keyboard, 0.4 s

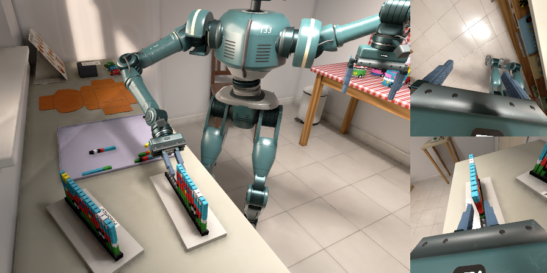R -63 529 672, 41 47 -78, -89 0 -46, 24. L 473 267 729, 0 100 0, -95 0 30, 110. Base. Camera 628, 2 51 86, 100 -4 0

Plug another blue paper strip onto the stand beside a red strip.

R> a26 r22 w68 i12 j10
